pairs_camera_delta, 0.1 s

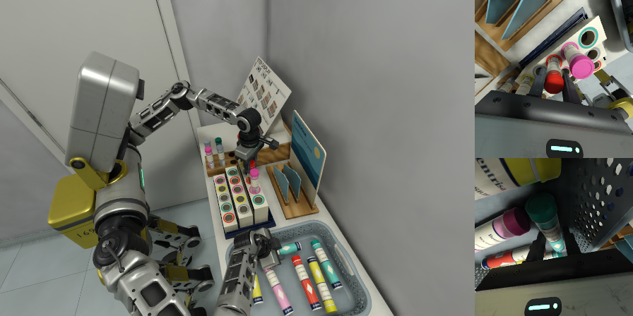R 145 326 736, 56 42 71, -24 -74 63, 34. L 50 33 786, 8 71 70, -59 60 -54, 31. Base. Camera 791, -8 -71 -70

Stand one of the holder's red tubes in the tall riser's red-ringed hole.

R: position x=+0 y=+0 z=+0 grip=-34 | L: position x=+0 y=+1 z=+1 rotation rx=+0.1 ry=+0.0 rz=+0.0 grip=+15
